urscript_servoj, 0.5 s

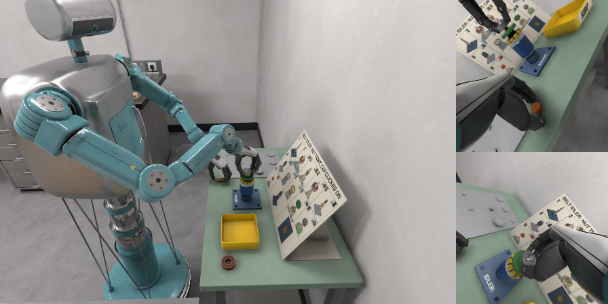R joints 52 10 -58 80 27 -69 32, 546 -1 978, 0 1 -100, 92 39 0, 29, tips 14 25 124, 21 69 125, 3 68 124. L joints 37 38 -74 99 15 -49 51, 427 129 837, 0 0 -100, -92 39 0, 43, tips 15 -18 124, 21 -75 125, 4 -76 125. Torso joints 424. Base. Camera 482 -778 1552, -1 85 -53, 100 -1 -3
servoj([0.9083, 0.1728, -1.0069, 1.3991, 0.4634, -1.2035, 0.5664]) # right
rq_move(179) # right
set_thumb([0.014, 0.025, 0.124]) # right
set_index([0.021, 0.069, 0.125]) # right
set_middle([0.003, 0.068, 0.124]) # right
servoj([0.6436, 0.6629, -1.2916, 1.7259, 0.2670, -0.8608, 0.8859]) # left
rq_move(141) # left
set_thumb([0.015, -0.018, 0.124]) # left
set_index([0.021, -0.075, 0.125]) # left
set_middle([0.004, -0.076, 0.125]) # left
set_torso([0.424])
set_base([0.000, 0.000, 0.0000])

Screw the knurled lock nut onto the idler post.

servoj([0.8913, 0.1024, -1.0178, 1.3952, 0.2531, -1.3645, 0.8842]) # right
rq_move(217) # right
set_thumb([0.017, 0.041, 0.120]) # right
set_index([0.020, 0.057, 0.122]) # right
set_middle([0.004, 0.064, 0.124]) # right
servoj([0.6439, 0.6628, -1.2916, 1.7270, 0.2665, -0.8624, 0.8862]) # left
rq_move(136) # left
set_thumb([0.015, -0.017, 0.124]) # left
set_index([0.021, -0.077, 0.125]) # left
set_middle([0.004, -0.077, 0.125]) # left
set_base([0.000, 0.000, 0.0002])
